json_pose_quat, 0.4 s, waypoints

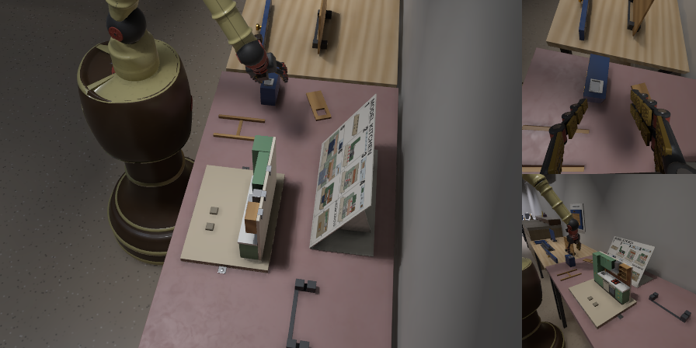R 505 -77 166, 24 50 -84, 97 -5 24, 77. Base. Camera 476 -1524 1511, -1 61 -79, 100 -2 -2
{"arm": {"position": [0.505, -0.077, 0.166], "rotation": [0.094, -0.672, -0.682, -0.271], "gripper": 0.077}, "base": [0.000, 0.000, 0.000]}

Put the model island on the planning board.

{"arm": {"position": [0.493, -0.023, 0.120], "rotation": [0.180, -0.742, -0.604, -0.227]}, "base": [0.000, 0.000, 0.001]}
